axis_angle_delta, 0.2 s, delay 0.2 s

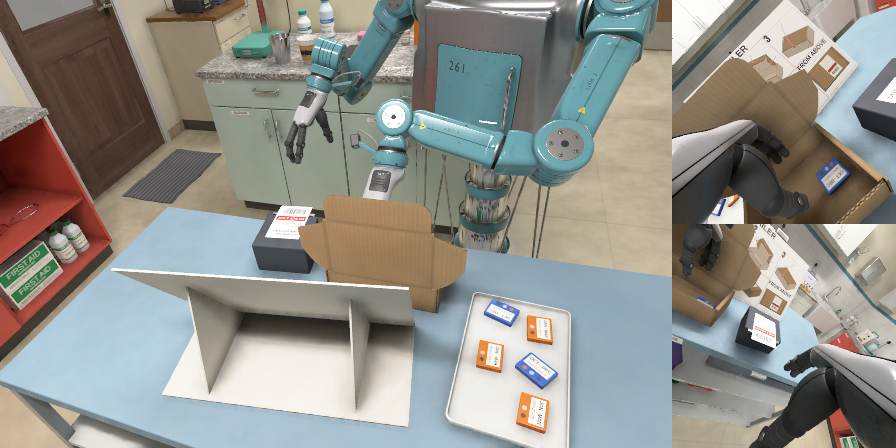R 382 -279 143, 0 0 -100, 100 0 0, 96, tips 15 -12 123, 21 106 124, 4 106 125. L 517 30 109, 0 0 -100, -93 -38 0, 55, tips 15 -12 124, 21 -81 125, 4 -82 125. Base. Camera 1012 478 676, -52 -59 -62, -69 72 -11

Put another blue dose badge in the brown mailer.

right position: 0.0 0.0 0.0; rotation: -0.98 0.11 -0.16 0.1
left position: -4.5 8.7 0.0; rotation: 0.10 0.09 -0.99 3.8; gripper: 5.6; thumb: 0.0 0.0 0.0; index: 0.0 0.0 0.0; middle: 0.0 0.0 0.0
